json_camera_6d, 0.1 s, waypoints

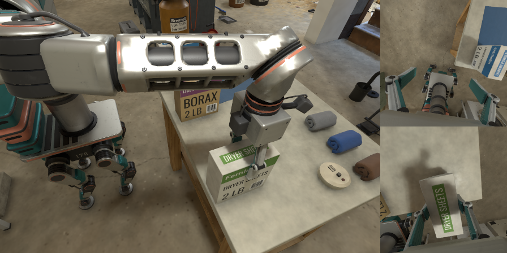R 128 80 508, 0 67 74, 36 69 -63, 69. L -191 -553 854, 1 67 74, 37 69 -63, 144. Camera 1380, -1 -67 -74
{"right": {"position": [0.128, 0.080, 0.508], "rotation": [0.931, -0.271, 0.244, 0.365, 0.687, -0.628], "gripper": 0.069}, "left": {"position": [-0.191, -0.553, 0.854], "rotation": [0.931, -0.274, 0.243, 0.366, 0.687, -0.628], "gripper": 0.144}}

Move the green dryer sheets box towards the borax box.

{"right": {"position": [0.128, 0.046, 0.472], "rotation": [0.934, -0.268, 0.235, 0.357, 0.688, -0.631], "gripper": 0.066}, "left": {"position": [-0.191, -0.554, 0.853], "rotation": [0.931, -0.275, 0.242, 0.366, 0.686, -0.628], "gripper": 0.144}}
